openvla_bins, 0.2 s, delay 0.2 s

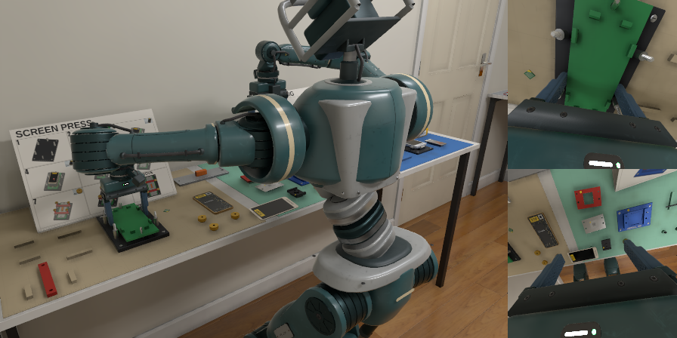R 45 -159 1247, 2 93 37, 82 -23 52, 110. L -357 133 1111, 2 93 37, -82 23 -53, 87. Base. Camera 564, -2 -93 -37

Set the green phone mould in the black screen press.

128 128 128 128 128 128 255 128 128 128 128 128 128 181 128 128 128
